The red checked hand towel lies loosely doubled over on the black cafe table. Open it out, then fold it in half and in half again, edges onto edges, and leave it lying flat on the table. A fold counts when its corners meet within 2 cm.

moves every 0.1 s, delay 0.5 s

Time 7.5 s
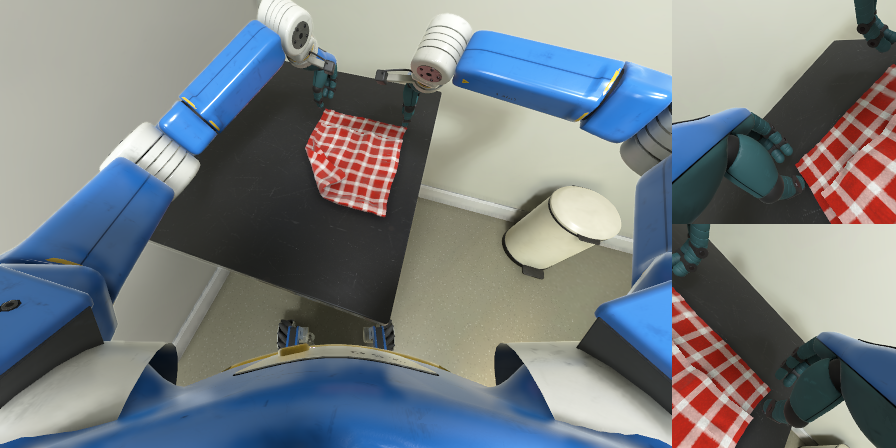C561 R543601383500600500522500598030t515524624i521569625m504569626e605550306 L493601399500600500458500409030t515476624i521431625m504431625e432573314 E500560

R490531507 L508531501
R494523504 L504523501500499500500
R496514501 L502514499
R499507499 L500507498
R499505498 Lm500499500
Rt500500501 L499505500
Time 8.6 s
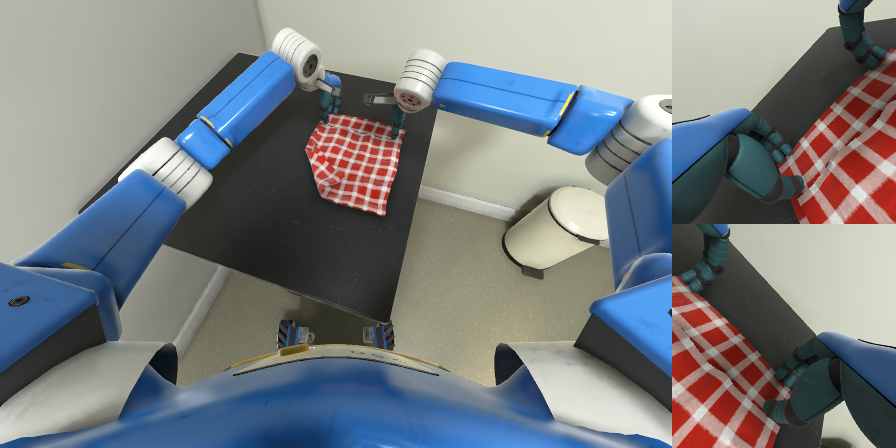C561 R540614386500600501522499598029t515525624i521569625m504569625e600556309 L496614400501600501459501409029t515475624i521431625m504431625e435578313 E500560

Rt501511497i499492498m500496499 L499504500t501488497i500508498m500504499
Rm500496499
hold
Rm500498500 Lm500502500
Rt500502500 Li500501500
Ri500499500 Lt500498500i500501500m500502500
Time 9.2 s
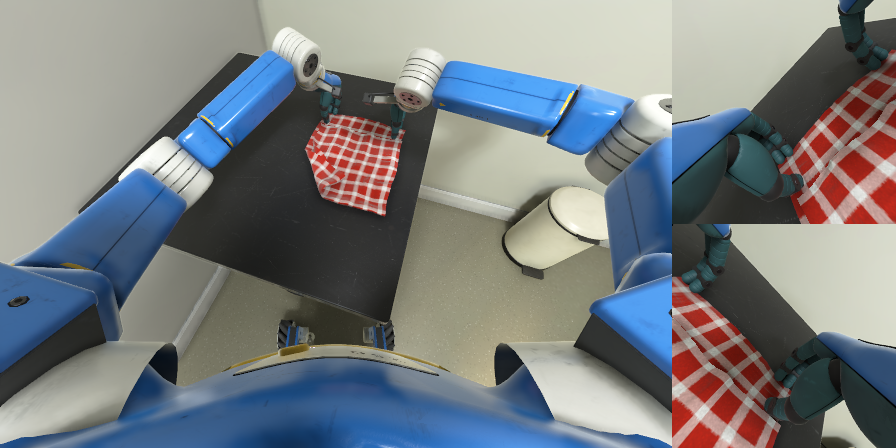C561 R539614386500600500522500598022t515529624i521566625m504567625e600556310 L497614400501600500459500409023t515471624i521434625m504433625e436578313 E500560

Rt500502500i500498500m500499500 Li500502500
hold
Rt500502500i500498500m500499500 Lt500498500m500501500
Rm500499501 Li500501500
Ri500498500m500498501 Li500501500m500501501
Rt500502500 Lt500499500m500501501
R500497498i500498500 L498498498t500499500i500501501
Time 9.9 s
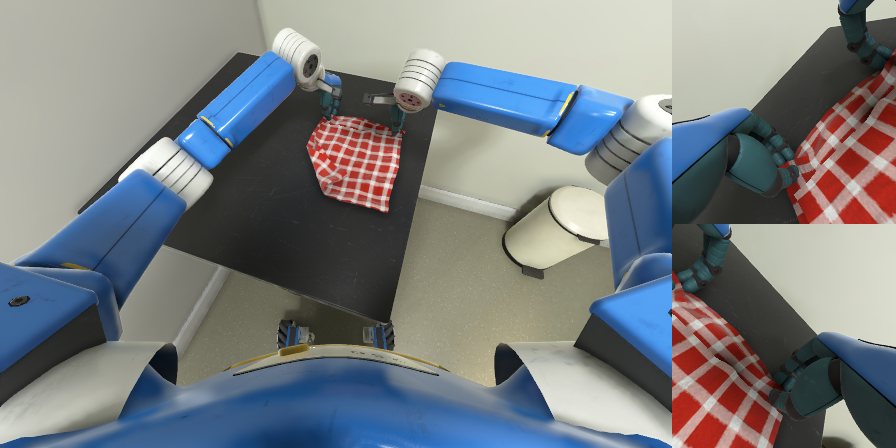C561 R539614386500600501522499598007t516538622i520559623m504562624e600556309 L497614400501600500459501409007t516462622i521441623m504438624e436578313 E500560

R499490497499499500500t500502500i500498500m500499500 L498490497t500498499i500502500m500501500
R499479496t500503500m500498500 L498479496t500498500m500501500
R499467494t500503499i500498499 L498467494t500498500i500502500m500502500
R499458491i500497500m500498500 L498458490500499500500
R498451488500499500500t500503499m500498500 L498451486t500498500i500502500m500502500
R497446486500498500500 L497446483500498500500t500497499i500503499m500502500
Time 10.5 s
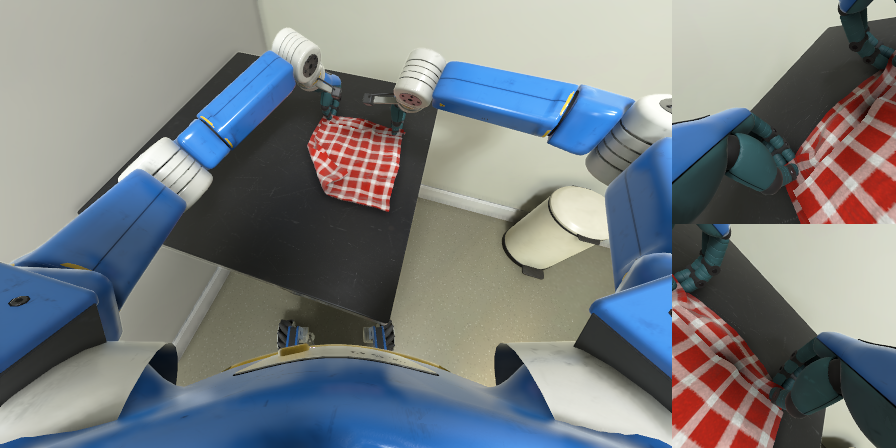C561 R539614385500600500522500598003t516540622i520557624m505560624e600556309 L496614400501600500459500409004t516460622i521442624m505440624e435578313 E500560

R496443483500498500500t500504499i500497499 L496443479500498500500e488478505
R496443479500497500500t500505499i500496499m500498500 L495444475500497500500i500503499m500502500
R496445476500497499500 L494444472500497500500t500497499
R496446474500497500500m500498499e504479495 L494446469500497500500
R495448472499497500500t500506498i500495498m500498499 L494448467499497500500
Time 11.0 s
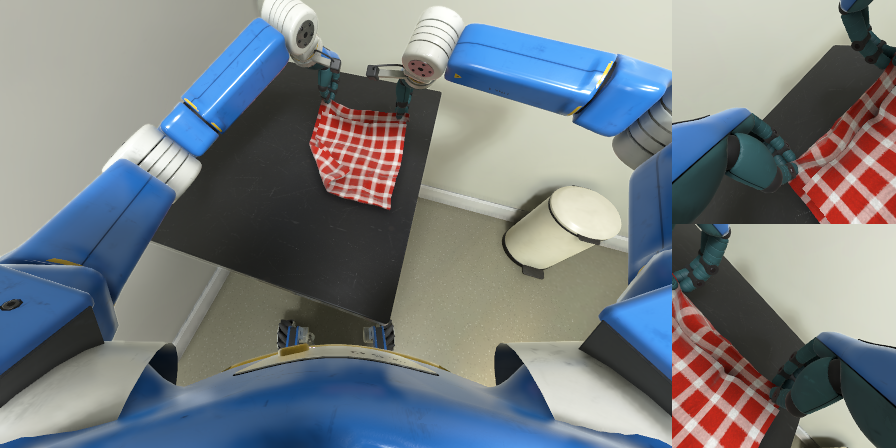C561 R539597382500600500520500598001t516541622i521556624m505557624e602549308 L496597396501600500460500408001t516459622i521444624m505442624e432573314 E500560

R494449470499496500500 L494449465499497500500
R494449469500496500500m500498499 L494450464499496500500i500504499
R494450469500497500500 L493450463500496501500t500496499e494472503
R495450469500497500500 L493450463500496501500e487460501
R494451468499496500500 L493450463500497500500e480449498
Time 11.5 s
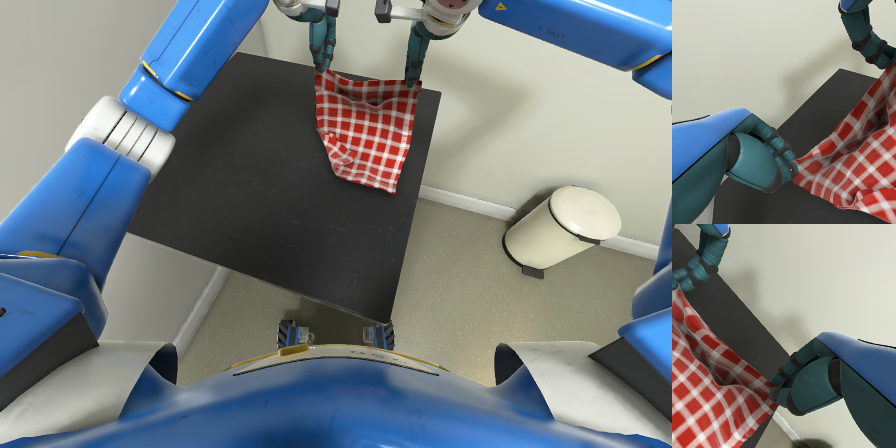C561 R537571371500600500516500599000t516541623i521556625m504556625e605536305 L493571383501600501465501406000t516458622i521444624m505444624e427564316 E500560

R494450468500496500500 L493450462499497500500m500501500e479441493
R494451467500496499500e497472492 L493451461499497500500e479441488
R494453466500496499500e497468487 L493452460500496500500e481441484
R494453465499496500500e498461482 L493452459500496499500e482441479
R493454464499497500500e497464482 L493454457500496500500e483443475
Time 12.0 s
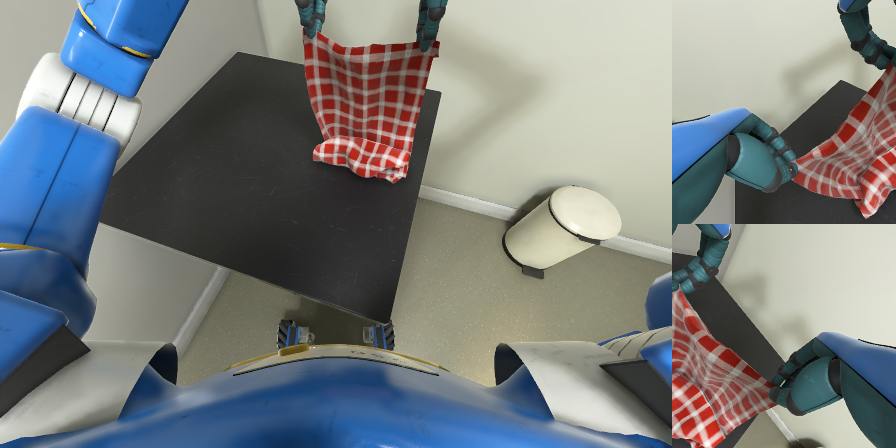C561 R535548357500600500510500599000t516541623i521556625m504556624e607525302 L491548366500600501471500404000t516458622i521444624m505444624e423551317 E500560

R493455462500497500500e497465480 L493455457499497500500e485444471
R493457462500496500500e496467478 L493457456499497500500e487447467
R493458461500496500500e496467476 L492458455499496500500e488450463
R493459460500496500500e495468474 L492459453500496500500e490453460
R492460458500496500500e494472477 L492460453500496500500e493459461
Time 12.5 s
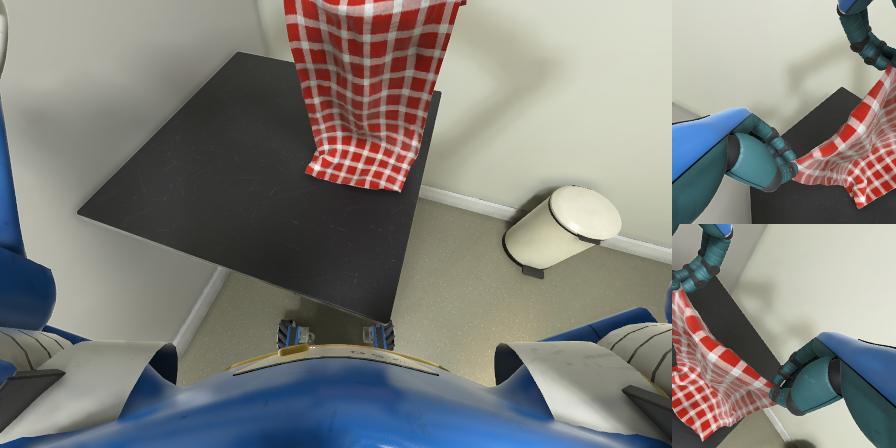C561 R533525341500600500503500600000t516541623i521556625m504556624e606511296 L488525348500600500476500403000t516458622i521444624m505445624e413523310 E500560

R493460458500496500500e493473476 L492460453500496500500e495463462
R493461458499496500500e492473475 L492460452500496500500e498467463
R493462458499497500500e491473472 L492462452500496500500e498469460
R492464457499497500500e491475471 L492464451499497500500e499473459
R492467455499497500500e490478475 L492467450498497500500e499476459
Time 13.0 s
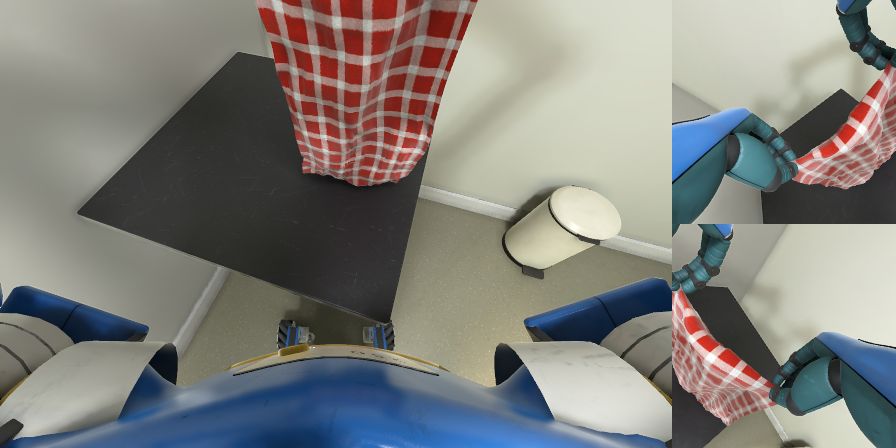C561 R530505323500600500497500600000t516541623i521556625m504556624e605494286 L485506327500600500482500402000t516458622i521444624m505445624e407498294 E500560

R492472456499497500500e490483481 L492472451e500482467
R492479459498498500500e490487487 L493479455498498500500e501488476
R493485464498498500500 L494485462e501492484
R494491469497499500500 L495490468497499500500
R496494473 L496494473
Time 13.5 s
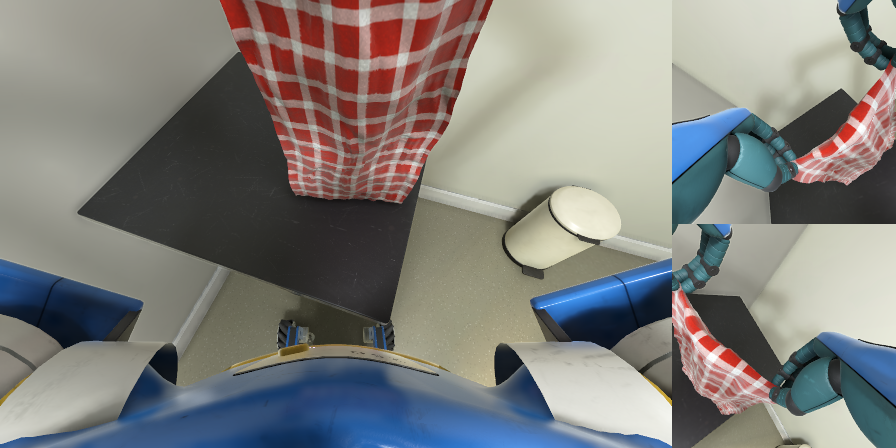C561 R526488304500600499492501600000t516541623i521556625m504556624e601482273 L481488304500600499488499401000t516458622i521444624m505445624e406482275 E500560

R497497478498500500500 L497497478498500501500
R497498484 L497498484
R499499492499500499500 L499499492
L500500497499500500500
R500499500
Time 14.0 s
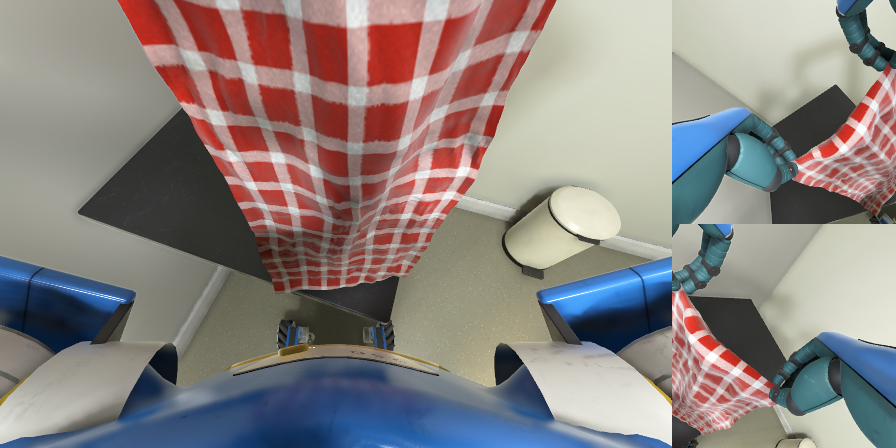C561 R523480286500600496488504599000t516541623i521556625m504556624e597475266 L478480285500600496491496400000t516458622i521444624m505445624e406476264 E500560

hold
hold
hold
hold
R501499498 L501499499
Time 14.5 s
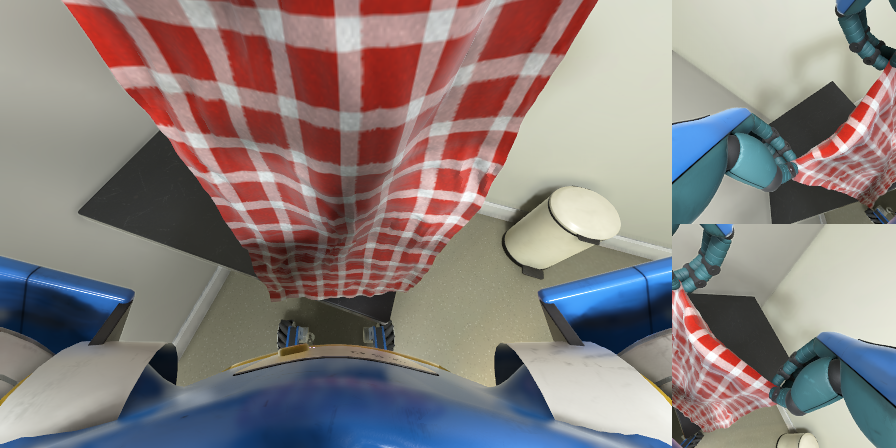C561 R523480281501600495488505599000t516541623i521556625m504556624e596474265 L478480280500600495491495401000t516458622i521444624m505445624e406475262 E500560

hold
hold
hold
hold
hold
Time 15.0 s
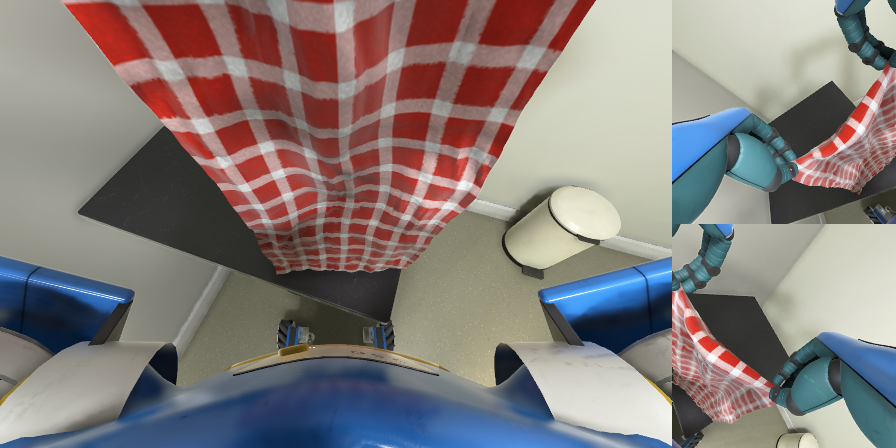C561 R523480281501600495488506599000t516541623i521556625m504556624e595474265 L478480280500600494491494401000t516458622i521444624m505445624e406475262 E500560

hold
hold
hold
hold
hold
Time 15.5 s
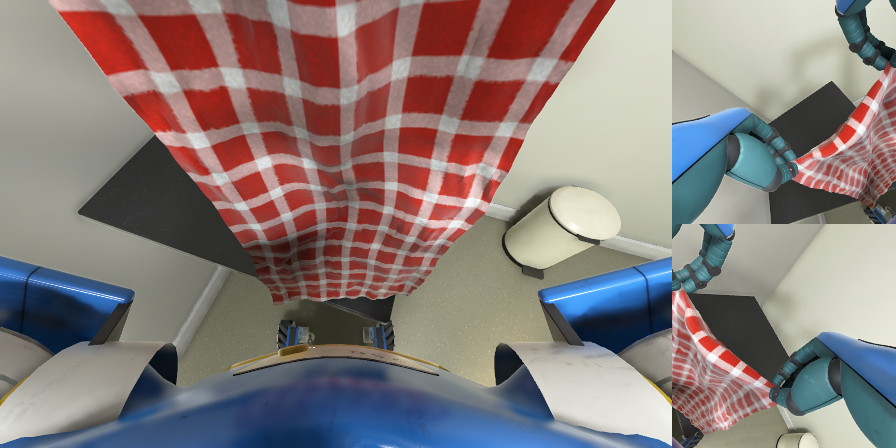C561 R523480281501600495488506599000t516541623i521556625m504556624e596474265 L478480280500600494491494401000t516458622i521444624m505445624e406475262 E500560

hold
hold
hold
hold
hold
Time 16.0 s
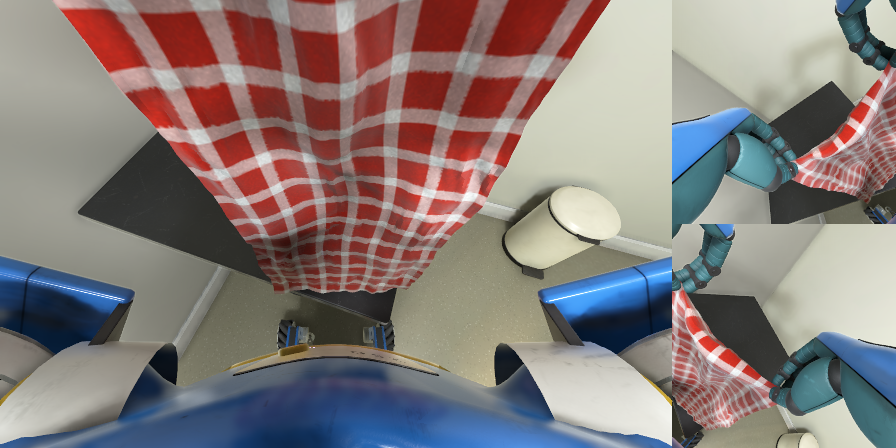C561 R523480281501600495488506599000t516541623i521556625m504556624e596474265 L478480280500600494491494401000t516458622i521444624m505445624e406475262 E500560

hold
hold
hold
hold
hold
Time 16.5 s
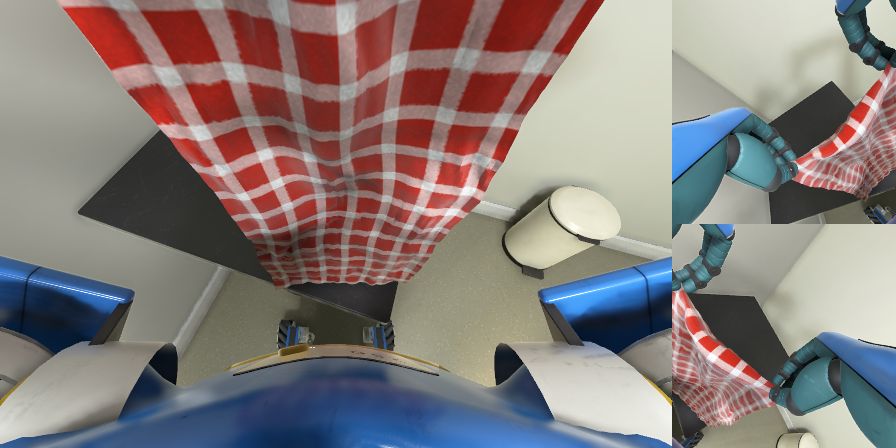C561 R523480281501600495488506599000t516541623i521556625m504556624e596474265 L478480280500600494491494401000t516458622i521444624m505445624e406475262 E500560

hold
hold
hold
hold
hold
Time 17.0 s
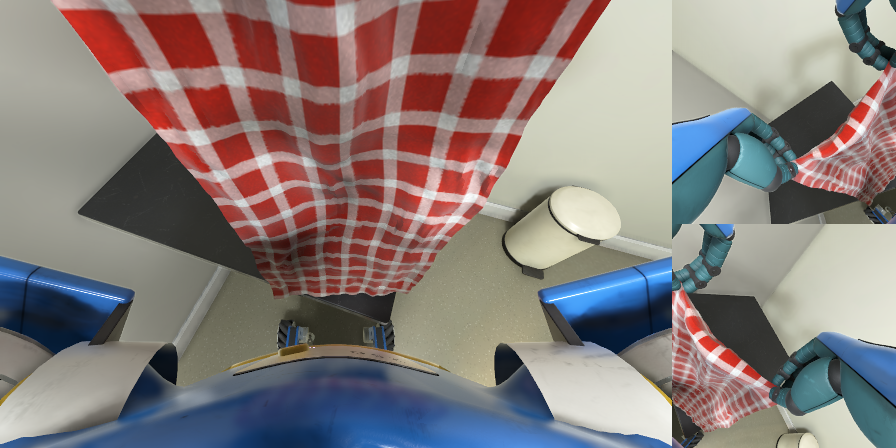C561 R523480281501600495488506599000t516541623i521556625m504556624e596474265 L478480280500600494491494401000t516458622i521444624m505445624e406475262 E500560

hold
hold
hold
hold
R497502506502500501500 L497501505502500500500
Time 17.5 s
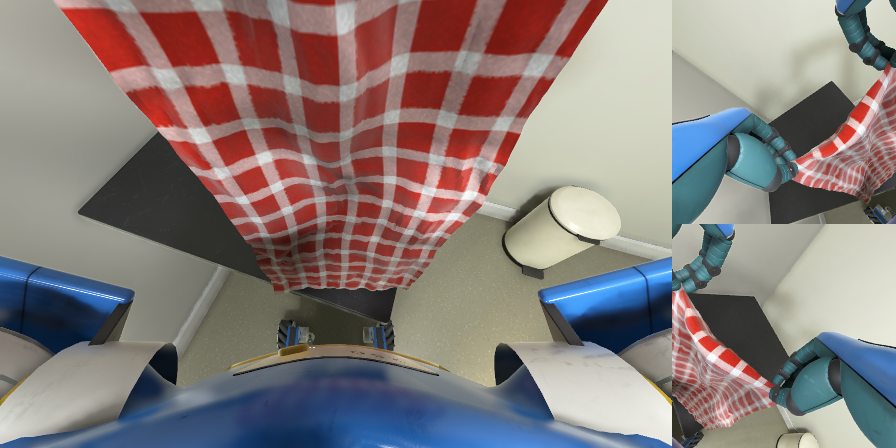C561 R523480281501600495488506599000t516541623i521556625m504556624e596474265 L478480280500600494491494401000t516458622i521444624m505445624e406475262 E500560

R494505514503500501500 L494505514503500500500
R491511524503500500500 L491510524504500499500
R490516531503500500500 L490515531503500499500
R493524537e505509513 L492524537
R496530540502500501500e509512513 L496531541502500500500
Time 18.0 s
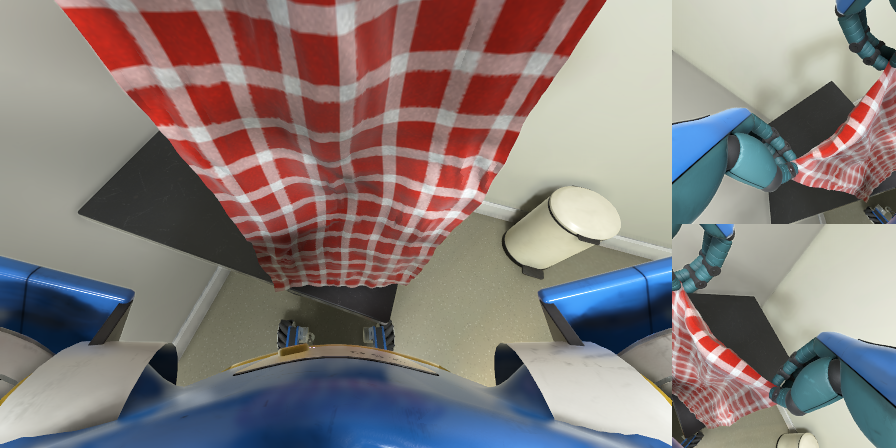C561 R523480281501600495488505599000t516541623i521556625m504556624e596474265 L478480280500600495491495401000t516458622i521444624m505445624e406475262 E500560

R500536543e510515515 L500536543
R501539543e510517518 L501538543
R501541544e508517519 L500540543
R501542544e507517519 L500542544
R500542544e505517519 L499543543
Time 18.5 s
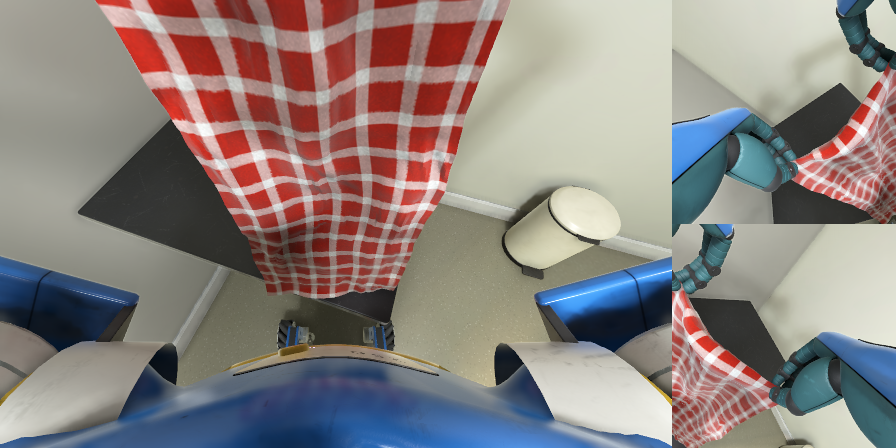C561 R519488295500600499488501599000t516541623i521556625m504556624e596476269 L474488294501600499491499400000t516458622i521444624m505445624e401481265 E500560

R500542543e504517519 L500542543
R500542542 L500542543
R501542542 L500542543e500514517
R501542542 L500542543e502514517
R500542543 L500542543e503514519
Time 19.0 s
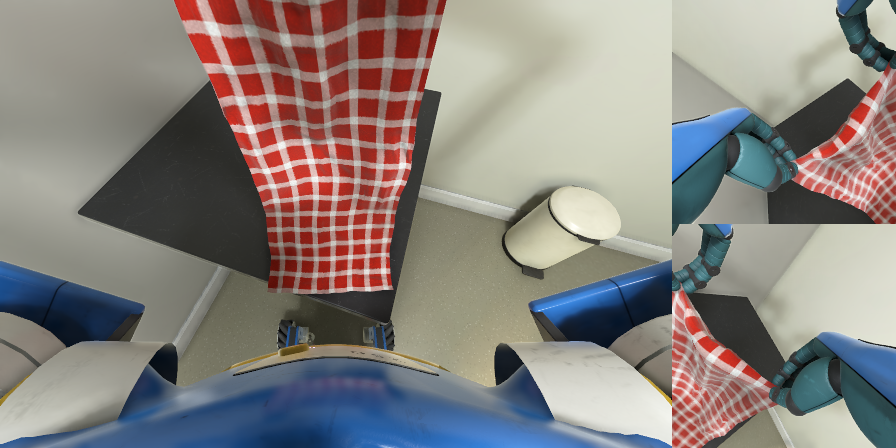C561 R519507316500600500488500599000t516541623i521556625m504556624e600484278 L474507316500600500491500400000t516458622i521444624m505445624e396489272 E500560

R500542543 L501542543
R500542543 L500542543
R501542543 L500542543
R501541543 L500541542
R500542543 L500542542
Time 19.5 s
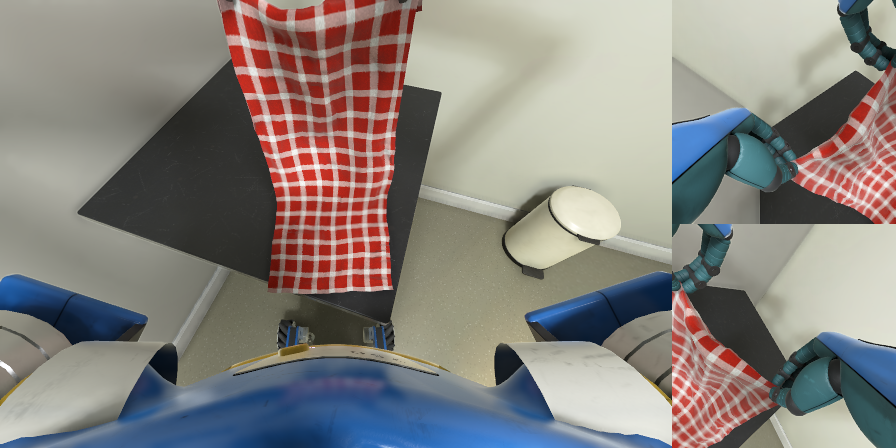C561 R518528337500600499488501599000t516541623i521556625m504556624e601492287 L473528337500600500491500400000t516458622i521444624m505445624e394496279 E500560

R500542543e488520521 L500542542e512518523
R500542542 L500542543
R501542542 L500541543
R501542542501500500500 L500542542
R500542543 L500542543
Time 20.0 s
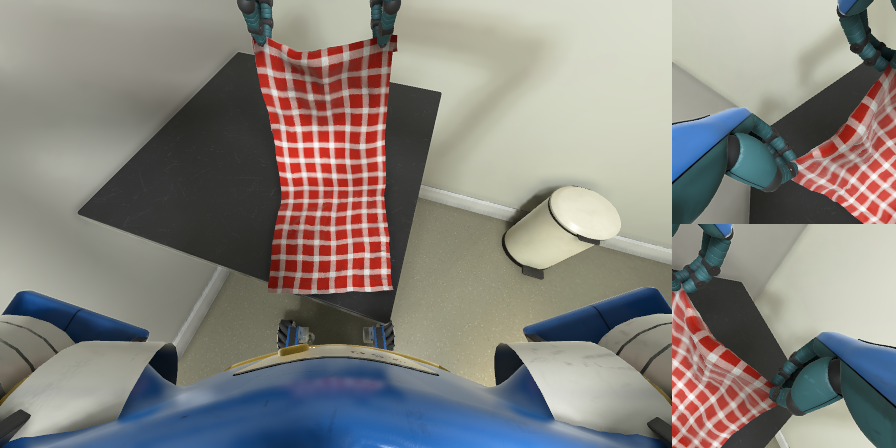C561 R518549358500600499488501599000t516541623i521556625m504556624e598502297 L473549358500600500491500400000t516458622i521444624m505445624e397504290 E500560

R500542543 L499542542
R500542542 L499542542e522526522
R500542542 L500543542e526526522
R500542541 L501543541
R500543540 L500542540
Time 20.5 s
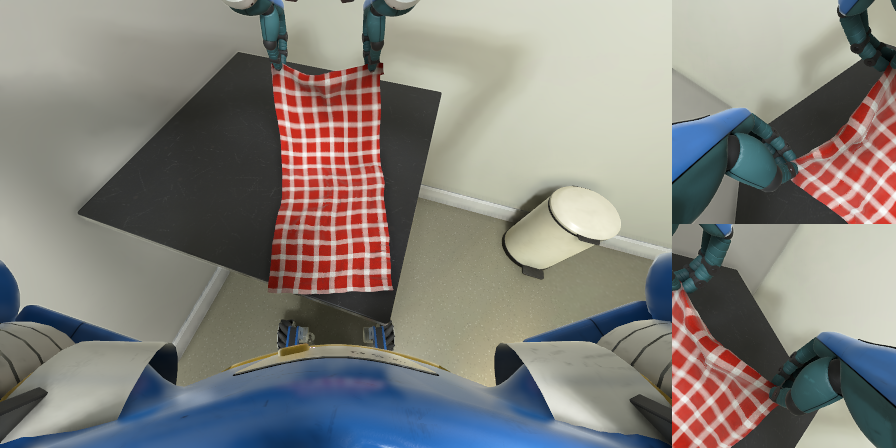C561 R518570379500600499488501599000t516541623i521556625m504556624e592512307 L473570378500600500491500400000t516458622i521444624m505445624e403514301 E500560

R500542537 L500541538
R500537533 L500537534
R500532529 L501532529
R500525526 L500525525
R500521522 L500521522
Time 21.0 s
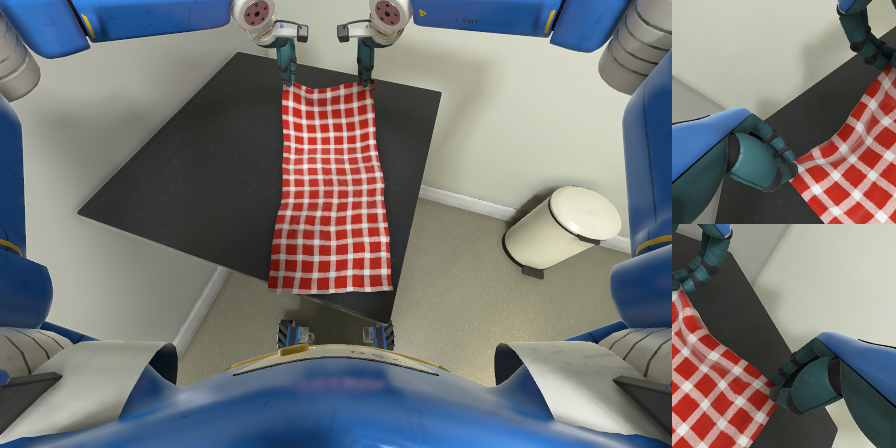C561 R518591399500600499488501599000t516541623i521556625m504556624e581527316 L473591399500600499491500400000t516458622i521444624m505445624e413527311 E500560

R500515517 L500515517
R500511511 L500511512t500496499
R500505505t499503499i500497499m500499500 L501505505t500498500i500503499m500499500
R500501501t499496501i500502500m500503501 L501501501t499505501i500497500m500495501
Rt499491502i500505501m500505501 Lt499510502i500495501m500493501
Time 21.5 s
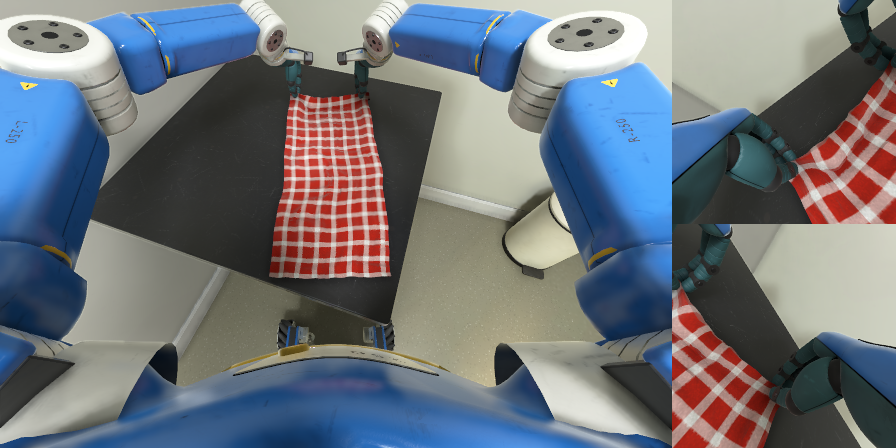C561 R518608415500600499488501599000t516541623i521556625m504556624e567542321 L472608414501600500491500400000t516458622i521444624m505445624e427542318 E500560

Rt499490502i500506501m500506501 Lt499510502i500494501
Rt499493501m500504500
Ri500502500
hold
Rt500496500i500504500m500504500 Lt500504500i500496500m500496500
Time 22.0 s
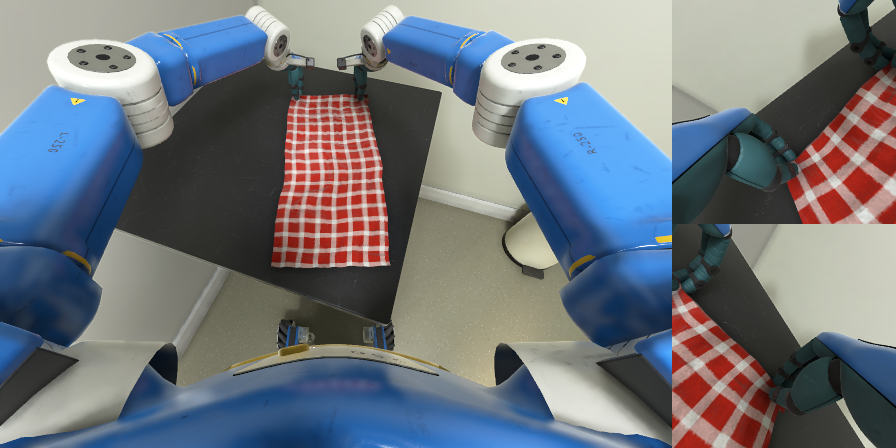C561 R517613419500600500488500599002t516540623i521556625m504557625e558548322 L472613419501600500491500400002t516460623i521443624m505443625e435548320 E500560

hold
Rt500497500m500503500
hold
Rt500496500i500504500m500504500 Lt500504500i500496500m500496500
R501496498 L499496498
R502493498 L498493498
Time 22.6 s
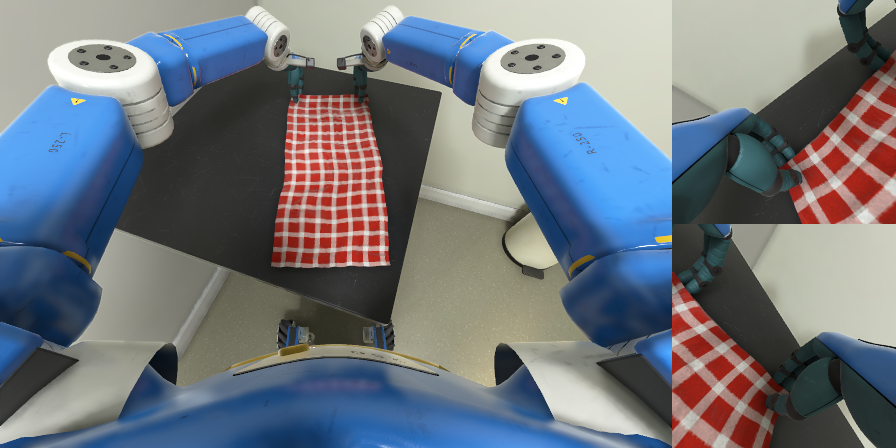C561 R517613419500600500488500599016t515531624i521562625m504563625e558549322 L472613419501600500491500400016t515469625i521437625m505438625e435548320 E500560

R503488498 L497488498
R505483498 L496483498
R506480498 L495479498
R507479498 L494479498
R504482498 L495483499
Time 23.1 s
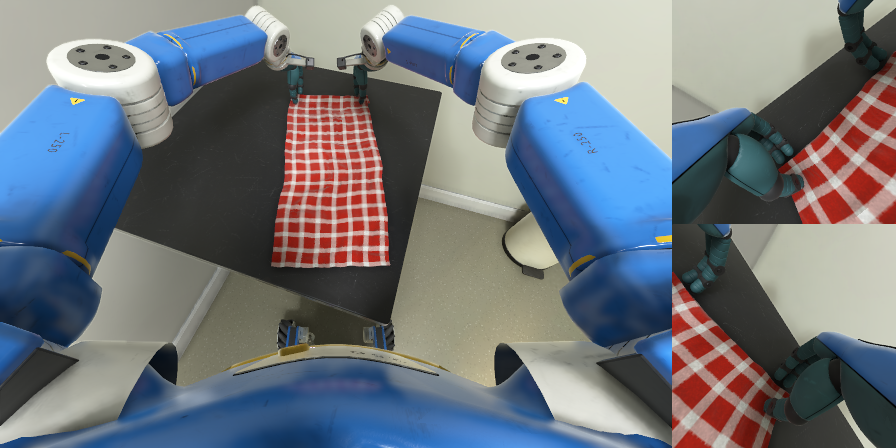C561 R518612419500600500488500599028t515525625i521569626m504569625e558548322 L472612419501600500491500400028t515475625i521431625m505432625e435548320 E500560

R504487499 L497487499
R502493498
hold
R500498498
hold
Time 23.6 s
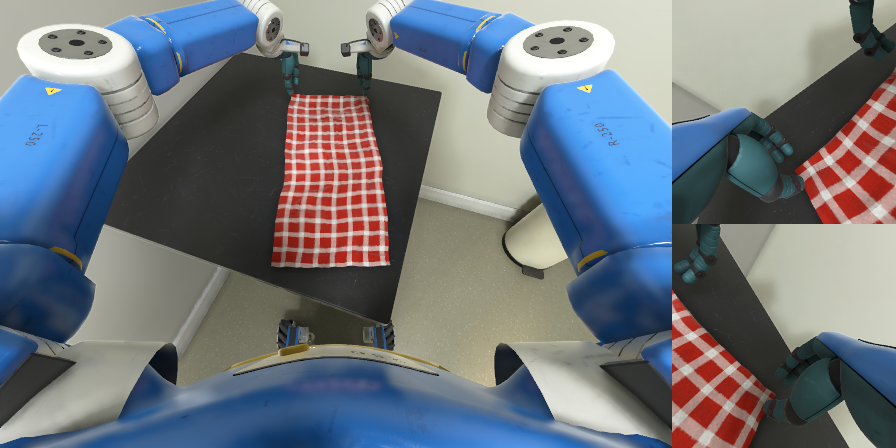C561 R520605419500600500488500599030t515524625i521569626m504570625e562544322 L470605419501600500491500400030t515475625i521431625m505431625e432544319 E500560

hold
R501499491 L500498490500499500500
R501499482t500499500i500501500 L500498481t501501500m500499500e483489497
R503498471 L500498470500499501500e473482492
R503497463m500501500 L502498462500499500500t500502500i500499500m500498500
R504498455 L503499453500498500500
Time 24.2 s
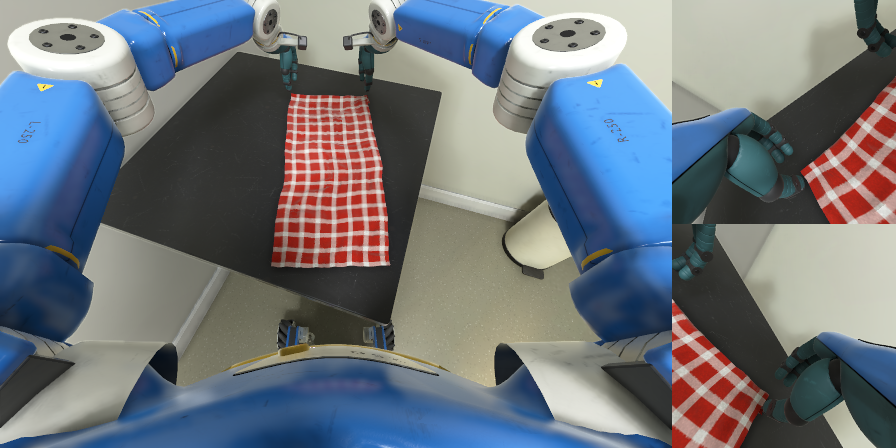C561 R521602419500600500488500599030t515524625i521569626m504570625e563543322 L469603419501600500491500400030t515475625i521431625m505431625e431543319 E500560

R504499449t501498500i500501500m500502500 L502499447499497500500t500502500i500498500
R504500444 L502499442499497500500
R504499442i500502500 L503499440m500499500e472486484
R504499442t500499500m500501500 L504499440500498500500t500501500e475487484
R504500444499501500500t500499500 L503499442499497500500t500501500i500499500e479491486
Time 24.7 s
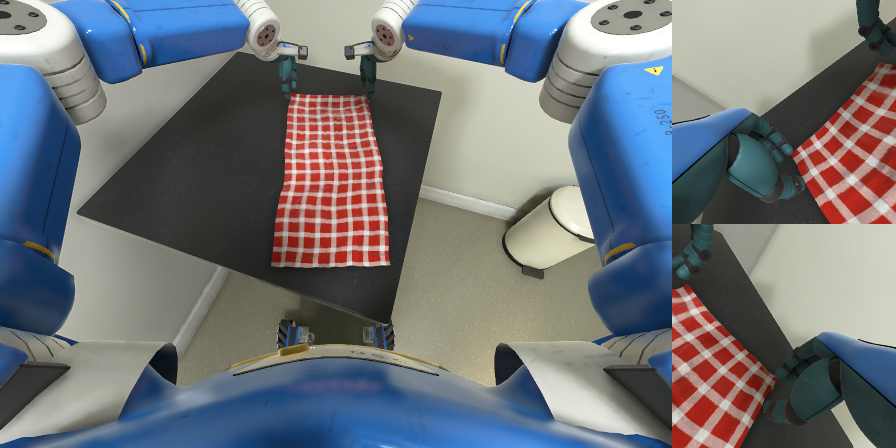C561 R521602409500600500488500599031t515524624i521570626m504570625e574538320 L470603408500600500493501400032t515476625i521430625m504430625e422537316 E500560

R504500450 L503499448e483494488
R503500456t500499500m500501500 L502500454499498500500t500501500m500499500e487495490
R502500463 L502500462e490495492
R502499469 L502499469500499500500
R502499476 L502499476499499500500
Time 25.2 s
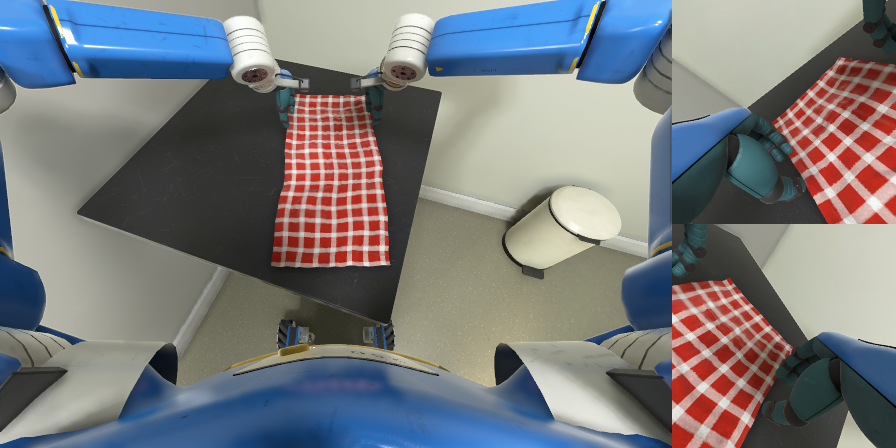C561 R524603383500600501489499599035t515522625i521572626m504572625e592530313 L471603381500600501497501400035t515478625i521428625m504428625e406530308 E500560

R502499482 L501499482
R500499490 L500499489
L500499495
R500499499
hold
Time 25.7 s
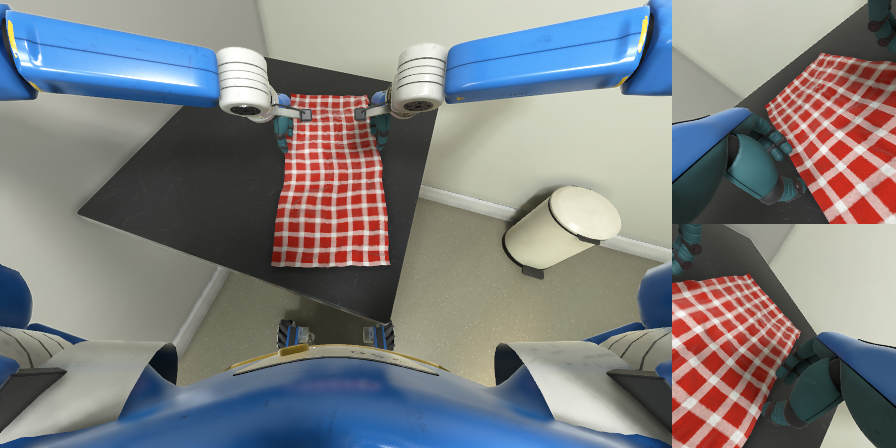C561 R525603364500600500489500599036t515521624i521572626m504573625e601527307 L472603362500600501500501400036t515479625i522428625m504427625e400527303 E500560

hold
hold
hold
R500499500 L500499500
hold
hold
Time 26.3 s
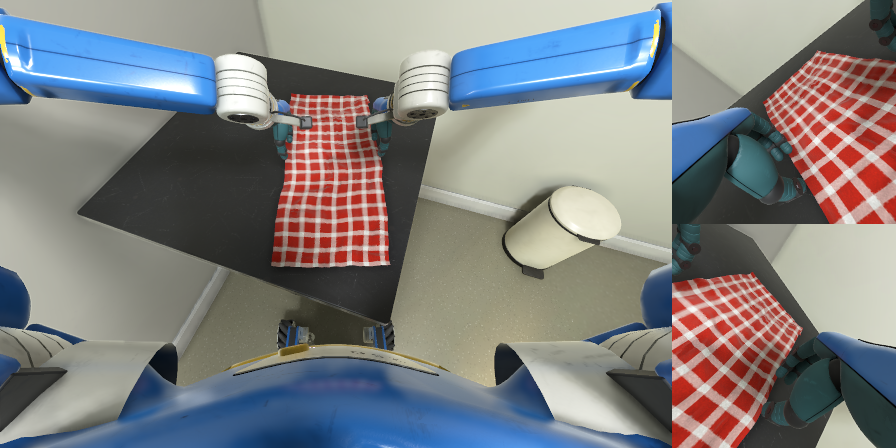C561 R526603361500600500489500599036t515521624i521572626m504573625e602527306 L472603358500600500500500400036t515479625i522428625m504427625e399527302 E500560

hold
R496511501500499500500e492503506 L504511501501500500500
R492523502e489511510 L508523503501501501500
R491528502 L509528503
R493523502500499500500 L506523503500502500500
R496514500 L503515501
R498508498 L501509499
R500505498i500501500
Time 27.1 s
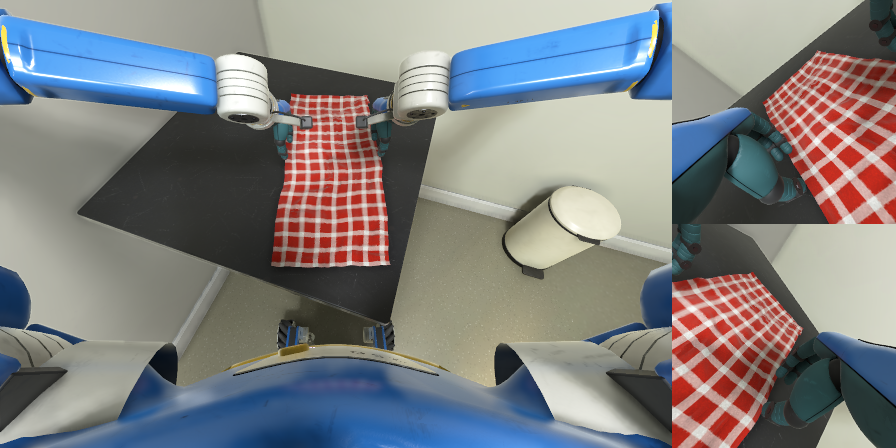C561 R525604361500600500489500599036t515521624i521572626m504573625e602527307 L473604359500600500500500400036t515479625i522428625m504427625e399528303 E500560

hold
Rt500499500 Li499499500
Lt502502500m499500500
hold
Rt500502500i500498500 Lt501497500i500502500
